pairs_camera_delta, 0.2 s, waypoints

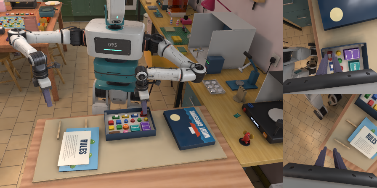R -485 44 1185, -5 79 61, 56 53 -64, 28. L 18 96 1303, 7 77 63, 18 61 -77, 17. Base. Camera 931, 5 -79 -61

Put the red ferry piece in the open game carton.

R: position x=+1 y=+0 z=+0 rotation rx=-0.1 ry=-0.2 rz=-0.1 | L: position x=+1 y=+11 z=+6 rotation rx=+0.0 ry=+0.1 rz=+0.1 grip=-5 | base forward=+0 left=+0 turn_left=+0.0
